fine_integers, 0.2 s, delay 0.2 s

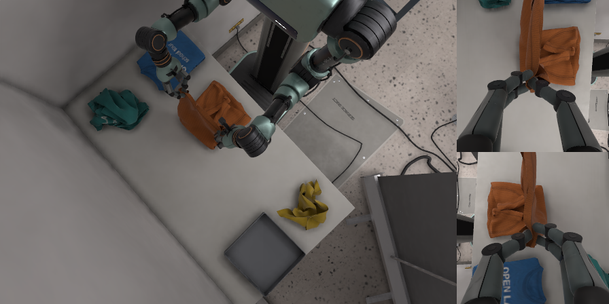R 386 -112 195, 13 49 -86, 99 -9 11, 0, tips 0 -8 142, 12 7 144, -12 9 145. L 404 98 193, 6 -44 -90, -99 9 -10, 0, tips 0 0 144, 12 -8 148, -12 -13 145. Base. Camera 534 230 1322, -8 -7 -99, -65 76 0
38642,-11177,19516,-20267,-19129,-6557,0,0,-793,14250,1151,733,14432,-1152,867,14505,40396,9818,19331,18860,-21075,5473,0,0,48,14435,1151,-761,14830,-1151,-1269,14480,0,0,0

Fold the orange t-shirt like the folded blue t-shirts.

38603,-11199,19529,-20238,-19148,-6576,0,0,1294,13040,1151,-816,13702,-1151,-1015,13587,40289,9897,19445,18861,-21079,5473,0,0,-1091,13817,1151,769,14116,-1152,-726,14250,10,0,0
